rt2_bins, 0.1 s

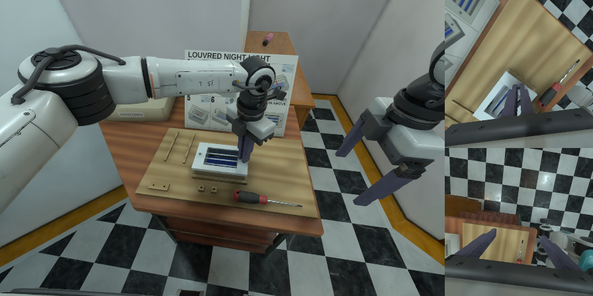R 390 -283 959, 0 0 -100, -100 8 0, 123. L 490 -41 881, 0 0 -100, -75 -66 0, 8. Base. Head 4 48. Camera 149 5 1299, 67 4 -74, 6 -100 0

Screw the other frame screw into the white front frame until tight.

0 128 128 128 128 128 128 10 128 128 128 128 128 127 254 128 128 128 128 128
